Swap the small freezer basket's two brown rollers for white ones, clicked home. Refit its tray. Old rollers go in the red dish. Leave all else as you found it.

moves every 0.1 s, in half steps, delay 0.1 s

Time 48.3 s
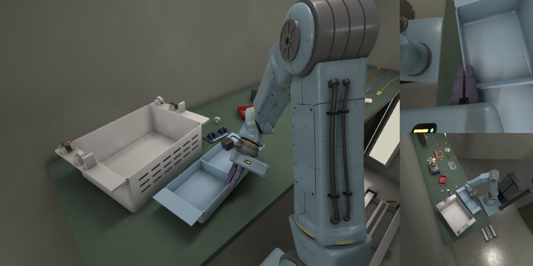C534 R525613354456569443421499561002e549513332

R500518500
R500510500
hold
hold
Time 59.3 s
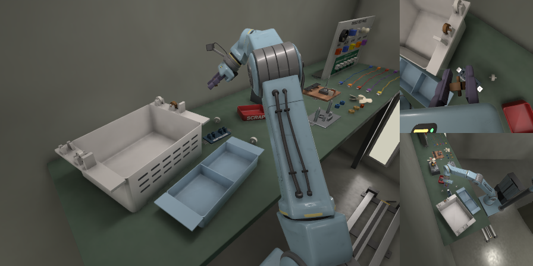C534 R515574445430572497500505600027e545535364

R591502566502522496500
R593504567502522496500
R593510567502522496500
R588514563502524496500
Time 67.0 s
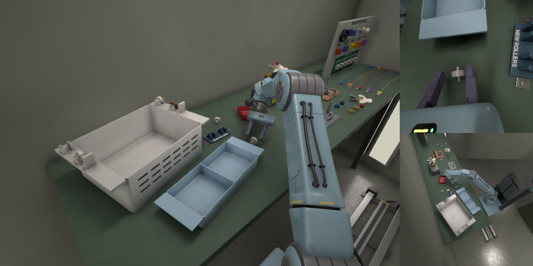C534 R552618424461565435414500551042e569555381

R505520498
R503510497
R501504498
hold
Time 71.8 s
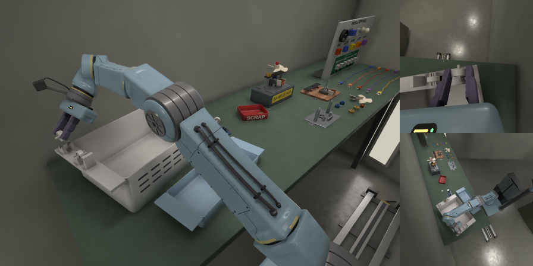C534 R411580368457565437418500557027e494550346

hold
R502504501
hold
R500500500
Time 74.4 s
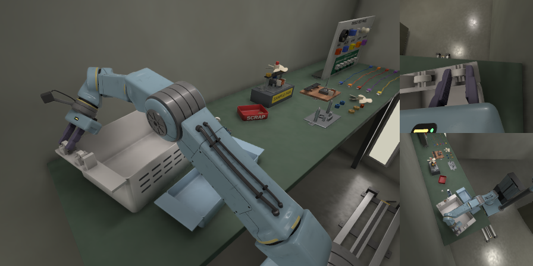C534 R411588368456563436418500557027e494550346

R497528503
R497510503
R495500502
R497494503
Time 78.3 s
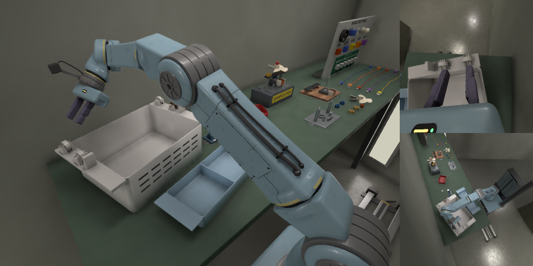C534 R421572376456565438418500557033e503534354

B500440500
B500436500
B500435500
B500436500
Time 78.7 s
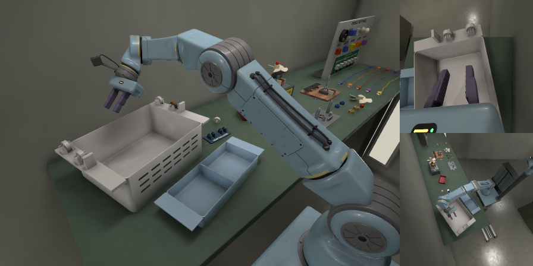C534 R441572393456565438418500557033e523534370

B499438500
B499441500
B500447500
B500455500
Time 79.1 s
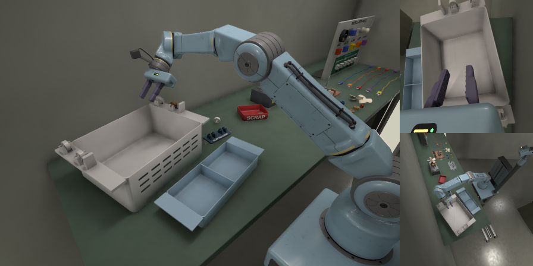C534 R462571411456565438418500557033e544534388

B500463500
B500472500
B500482500
B500492500
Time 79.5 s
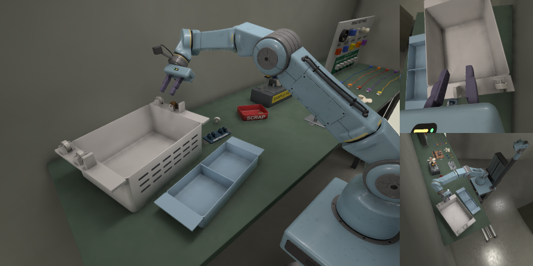C534 R475571422456565437418500557033e557534399

hold
hold
hold
hold
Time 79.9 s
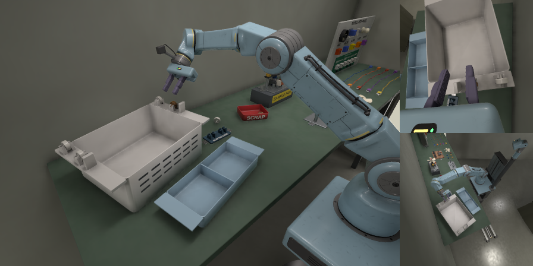C534 R476571423456565438418500557033e559534400

R497510503497500503503
R494520508494500504500
R491532516490500507500
R488538517488498508500
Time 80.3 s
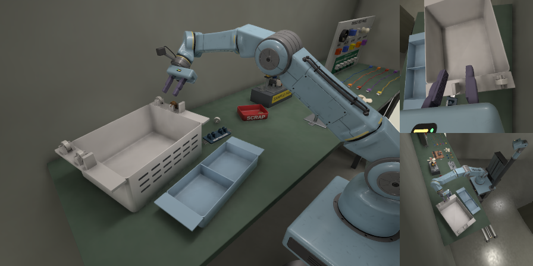C534 R475574424455563436418500557036e558536402

R491538511490498507500
R495530507496500505500
R499514502
hold
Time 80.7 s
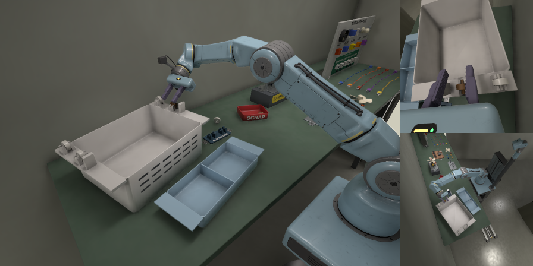C534 R474581426453556432418500557036e557542406

hold
hold
R501514498
R501528498
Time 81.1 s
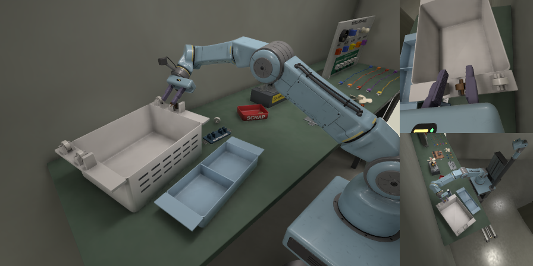C534 R474582426453556432418500557036e557542406

R500534500498500499500
R500534500
R503528499
R503518497
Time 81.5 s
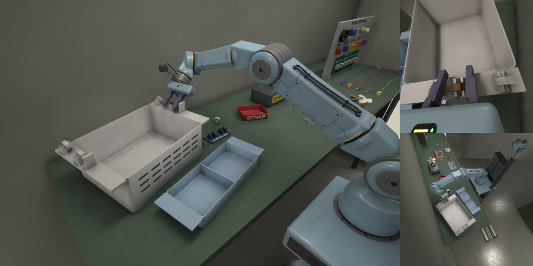C534 R474588426453556432418501557036e556544407

R503508497
hold
hold
R498502499500500500490
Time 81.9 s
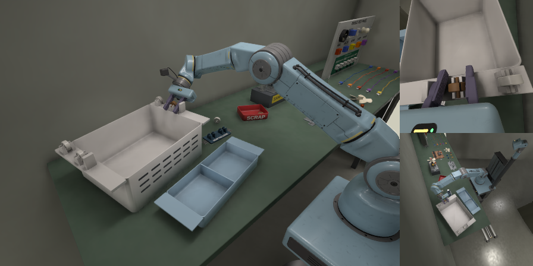C534 R474591426453556432418500557036e556544407

R498502499500500500490
R500502500500500500467
hold
hold
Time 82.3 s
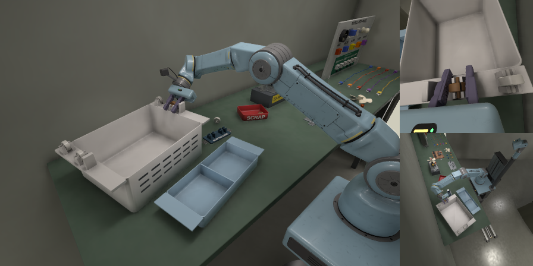C534 R474591426453555431418500557028e556544407

hold
hold
hold
R499500502505500498500
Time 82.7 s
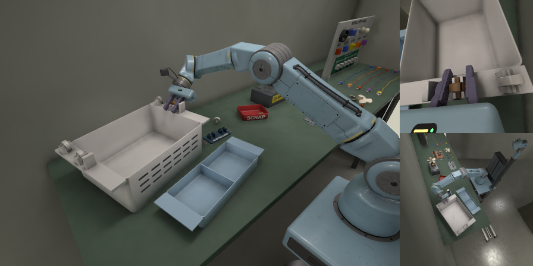C534 R474591426453555431418500557027e556544407

R499500502509500495500
R499500502510502491500
R501500503510500491500
R501498503510500493500
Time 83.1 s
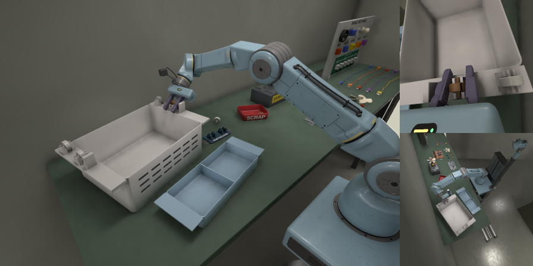C534 R474591426455560434418500557027e556543405

R502498501507500494500
R500492500503500499500
R498486499497500503500
R500482500494500504500
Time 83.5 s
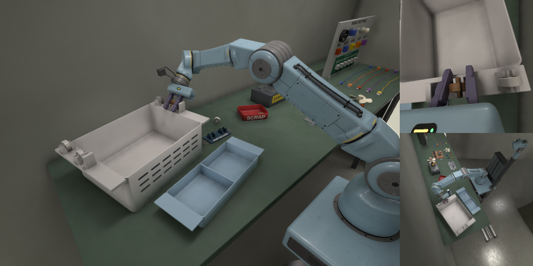C534 R474590426457565438418500557027e555542404

R500484500494500504500
R498488499
hold
hold
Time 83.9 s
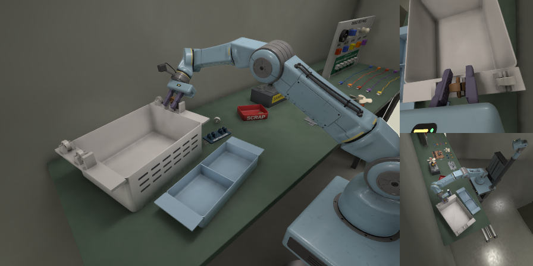C534 R474587426455562435418500557027e556542405

hold
R500482500
R502462501500502500500
R512442507501512498500
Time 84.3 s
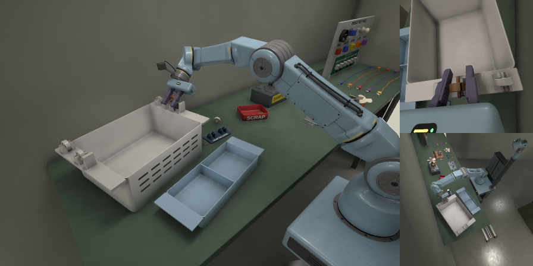C534 R474584426455562435418500557027e556542405

R525438518502522496500
R551454533502530495500
R573480548503534493500
R586504553503532493500
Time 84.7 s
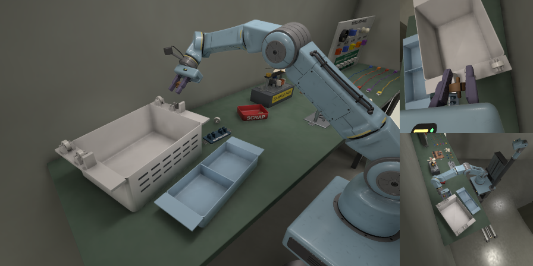C534 R482574431446564445429502571027e562530401

R589520555503528493500
R588532554502526495500
R589536555502526495500
R588534554502524495500e527482503
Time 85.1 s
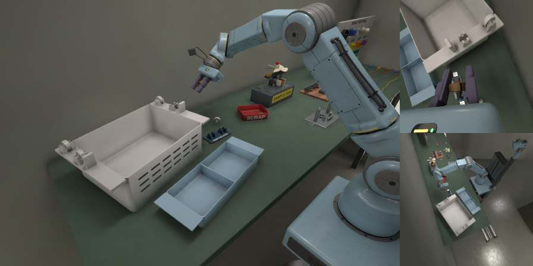C534 R501578444439567459446503584027e573520399

R589536555503524493500
R588536554502524495500
R588536554502526495500
R588534554501526494500
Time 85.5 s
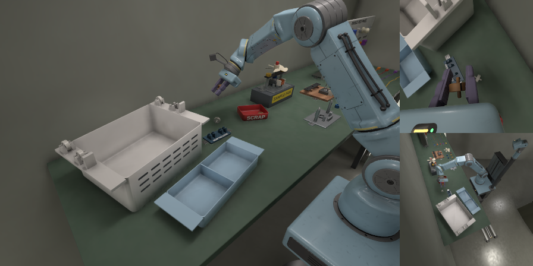C534 R520586456435571472463503593027e579516401

R588534552502524495500
R592536554502526495500
R590534553502526495500
R588534554503524493500
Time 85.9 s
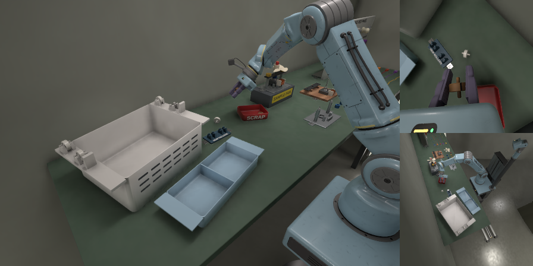C534 R540594468434574486482503598027e585516405

R588536554503524493500
R585540551502526495500
R575540544502524496500
R550538531502518496500
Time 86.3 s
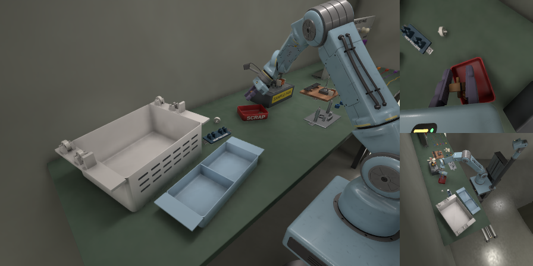C534 R558602480436577500501501600027e590518411

R524536515502510496500
R507522503501506498500
hold
hold
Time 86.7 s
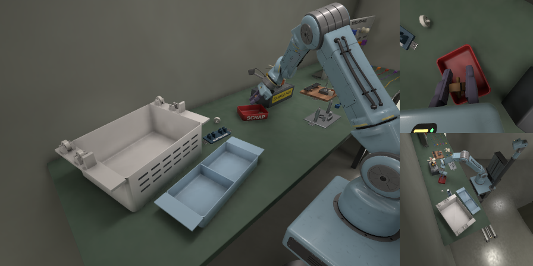C534 R563608483437578505508500600027e591521414

hold
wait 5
R492510499
R486522498
R484536497
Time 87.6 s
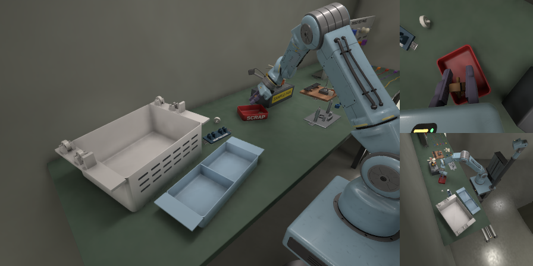C534 R562609483437578505508500600027e590521415

R486544496e482524512
R490540498
R496532498
R503524499
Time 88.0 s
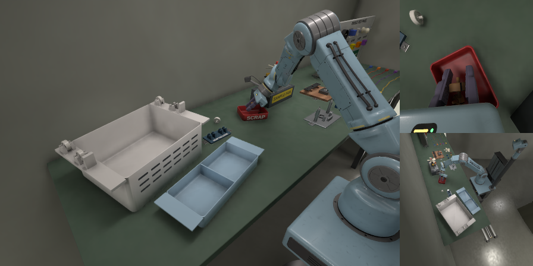C534 R559617482437578505508500600027e587526417

R500522500
R500512500
hold
hold
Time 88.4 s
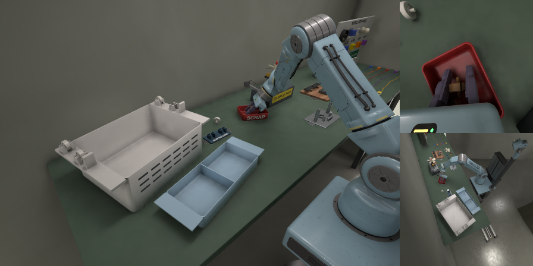C534 R559621482437578505508500600027e587528419

hold
R500500500500500500510
R500500500500500500508
hold
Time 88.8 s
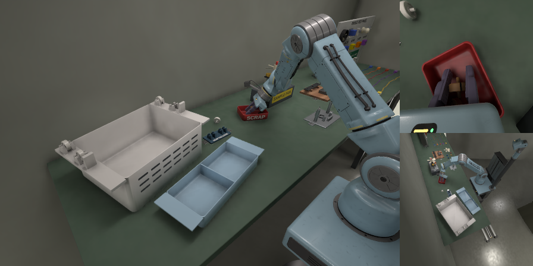C534 R560621482437578505508500600031e587528419

hold
hold
hold
hold
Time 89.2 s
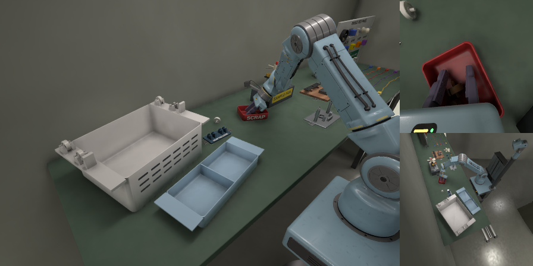C534 R560621482437578505508500600035e587528419

hold
hold
R499480502
R498462504500498500507
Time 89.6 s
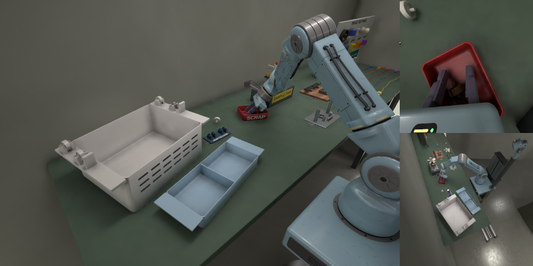C534 R560621482437578505508501600035e587528419

R496454500500490500500
R489458495500478500500
R478470490500470500500
R468482484499464502500
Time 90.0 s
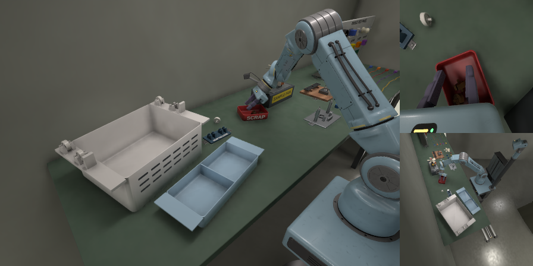C534 R558612482437578498497500600042e588525417

R461492480497462501500
R459496480499462502500
R455498478500460500500
R454498480500462500500
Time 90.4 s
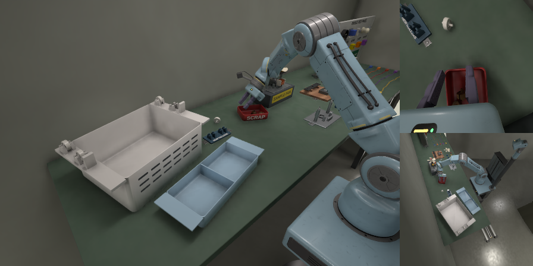C534 R550610477440577480469501595042e588527418

R452498479499462502500
R453500477499462502500
R455500478499462502500
R455498478499462502500
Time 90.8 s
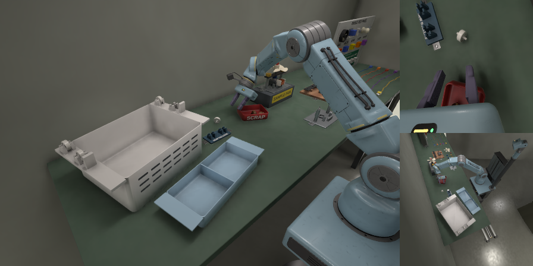C534 R540610472447577463443501582042e585532421

R455498478497462501500
R455500478498462499500
R457500479500462500500
R457500479499462502500
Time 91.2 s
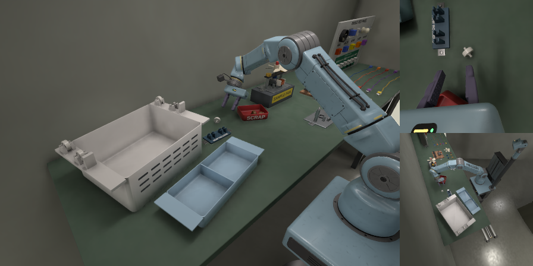C534 R530609467460576449422501563042e581539424

R459500480499462502500
R461502480499462502500
R462506481499462502500
R468512484499464502500
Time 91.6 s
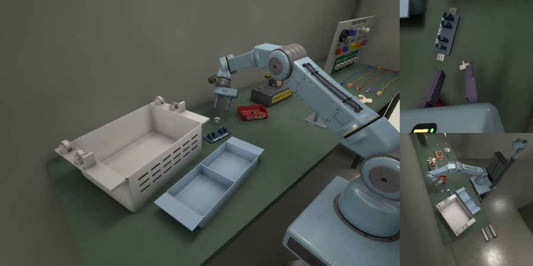C534 R521609463476576439407501538042e575548426

R479518488499468502500
R490522493500476500500
R497516497500488500500
hold
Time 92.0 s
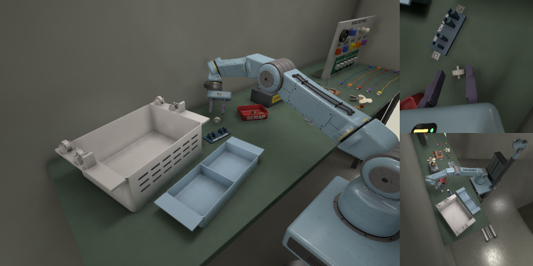C534 R518613461489575435402500517042e570559428

hold
hold
R504510500496504500500
R506520501491510500500
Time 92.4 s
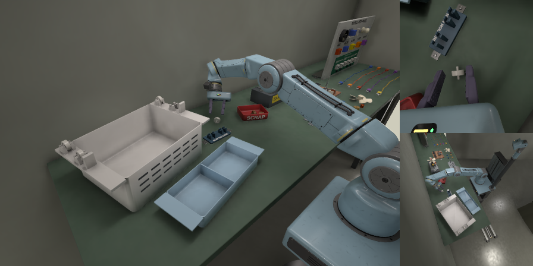C534 R518614460489575435402500517042e570560428

R508530501493508501500
R507534499495506502500
R505528498
R507520499
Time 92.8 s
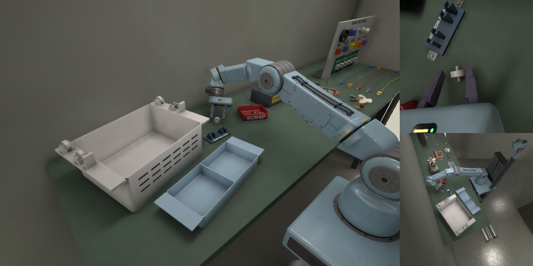C534 R519620460484572432403500523042e571562430

R504510500
hold
hold
R500500500500500500460
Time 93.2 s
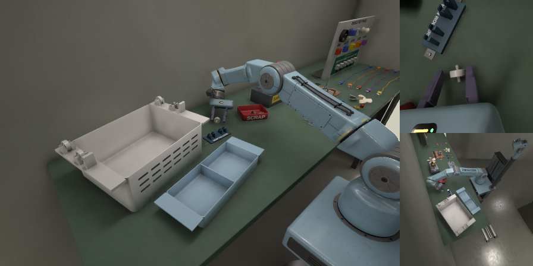C534 R520622460484572432403500523042e571562430

R500500500500500500460
R500500500500500500461
hold
hold
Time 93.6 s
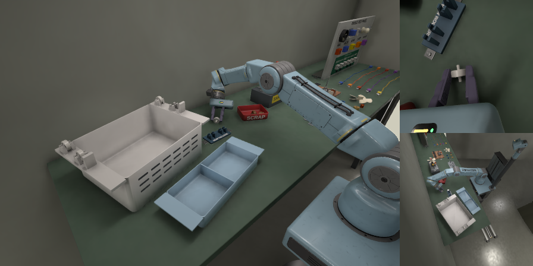C534 R520622460484572432403500523027e571562430

hold
hold
hold
R500484500
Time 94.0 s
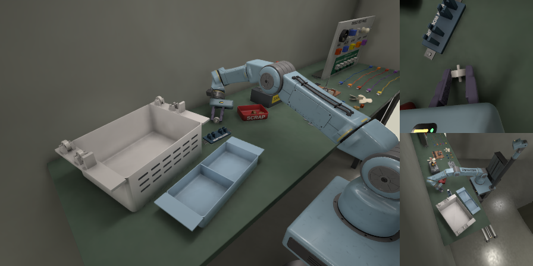C534 R520622460484572432403500523027e571562430

R498466499
R488450493500504500500
R474446484500508500500
R456438470500512500500
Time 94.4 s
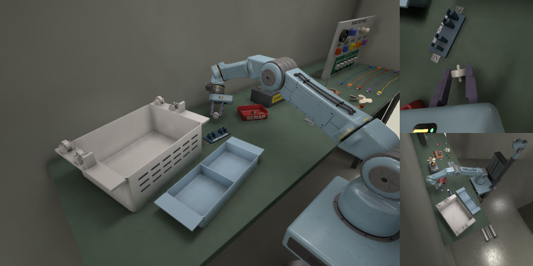C534 R518614459483572432403500525027e572559429

R443438460500514500500
R434438456500516500500
R431438454500516500500
R433438455500516500500
